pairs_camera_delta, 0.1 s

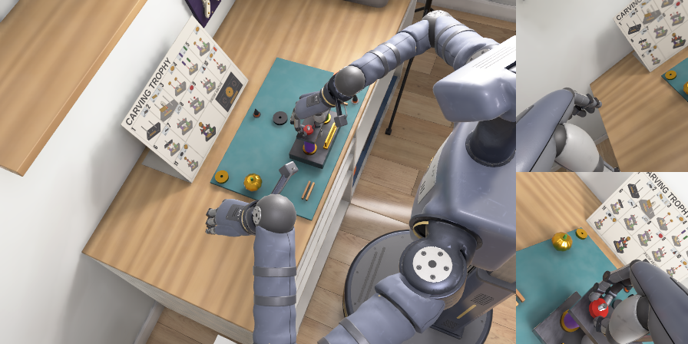R 144 -121 1350, 12 47 87, -99 -3 15, 14, tips 8 32 123, 28 59 124, 6 64 125, -10 41 58, -21 40 53. L -33 115 1024, 14 45 88, 90 32 -30, 96, tips 15 12 123, 21 -106 124, 4 -106 125, -13 -107 122, -28 -104 102. Base. Camera 2114, -13 -45 -88

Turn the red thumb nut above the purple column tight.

R: position x=+0 y=-1 z=+0 rotation rx=+1.6 ry=+5.5 rz=+9.7 grip=-14 thumb thumb_x=+14 thumb_y=+34 thumb_z=-15 index index_x=-7 index_y=-17 index_z=-8 middle middle_x=-1 middle_y=-19 middle_z=-9 ring ring_x=-1 ring_y=+1 ring_z=-1 little little_x=+0 little_y=+0 little_z=-1 | L: position x=+0 y=+0 z=+0 | base forward=+0 left=+0 turn_left=+0.0
